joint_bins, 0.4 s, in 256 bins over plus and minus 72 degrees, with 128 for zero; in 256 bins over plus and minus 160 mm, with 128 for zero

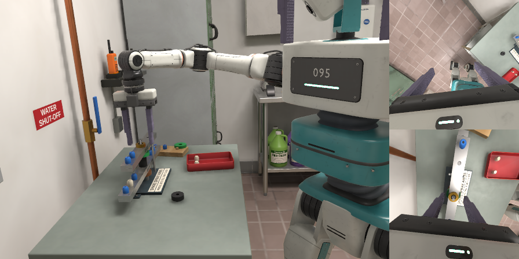R joints 110 68 -105 87 98 -94 -38, 466 -444 150, -1 0 -100, -83 56 1, 60. L joints 155 31 -119 79 141 -111 60, 381 206 456, 0 -1 -100, 29 -96 1, 128. Torso joints 364. Base. Camera 787 524 459, -46 -85 -27, -87 49 -6

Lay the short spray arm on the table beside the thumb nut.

123 129 127 130 126 134 129 120 128 128 128 128 128 128 128 255 128 128 128 128
